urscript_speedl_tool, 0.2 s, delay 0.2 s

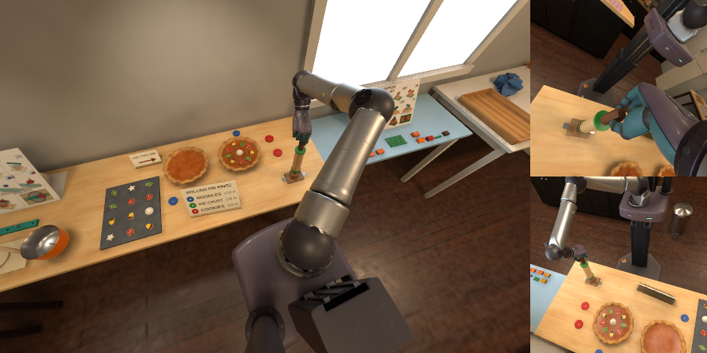R 165 666 580, 0 100 0, 6 0 -100, 9, tips 15 30 124, 15 64 125, 6 45 63, -10 42 56, -22 41 51. Base. Camera 983, 0 86 51, 100 0 0

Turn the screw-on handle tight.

speedl(in_tool([-0.001, 0.001, 0.003, 0.00, 0.00, 1.97]), a=5)
rq_move(255)
set_thumb([0.000, 0.000, 0.000])
set_index([0.000, 0.000, 0.000])
set_middle([0.000, 0.000, 0.000])
set_ring([0.000, 0.000, 0.000])
set_little([0.000, 0.000, 0.000])
set_base([0.000, 0.000, 0.00])
